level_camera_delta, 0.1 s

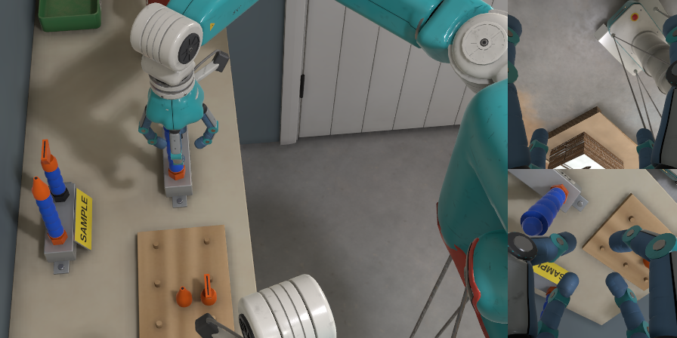R -108 931 725, 0 100 0, 0 0 -100, 39, tips 0 -26 123, 27 0 123, 0 26 123, -26 0 123. L 28 858 304, 0 100 0, -25 0 97, 126, tips 0 73 123, 73 0 123, 0 -73 123, -73 0 123. Base. Camera 1965, 0 81 59, 100 0 0

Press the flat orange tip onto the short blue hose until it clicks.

R513526445499467500500t500500500i500500500m500500500r501500500 L500500500 B500500500
